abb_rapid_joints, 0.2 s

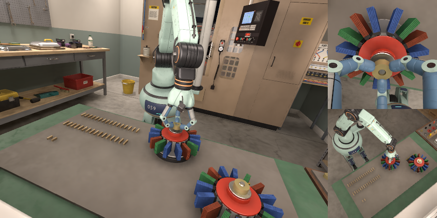R joints -27 25 103 -6 44 137, 418 226 913, -1 0 -100, -27 -96 0, 27, tips 0 -22 132, 19 10 132, -19 10 132. Torso joints 253. Base. Camera 939 325 1208, -88 -26 -40, -33 94 11
MoveAbsJ [-27.4,25.4,103.0,-5.6,44.1,137.0], vmax, fine, tool0;
g_MoveTo 27.2;
Set_thumb [0.0,-21.9,131.9];
Set_index [18.5,10.2,132.0];
Set_middle [-19.1,10.2,131.9];
Set_torso [253.3];
Set_base [0.0,0.0,0.0];

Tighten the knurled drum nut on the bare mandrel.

MoveAbsJ [-27.3,25.4,102.8,-5.6,44.3,141.3], vmax, fine, tool0;
g_MoveTo 31.3;
Set_thumb [0.0,-25.9,131.9];
Set_index [21.5,11.2,132.0];
Set_middle [-22.1,11.2,131.9];
Set_base [-0.2,-0.2,0.0];
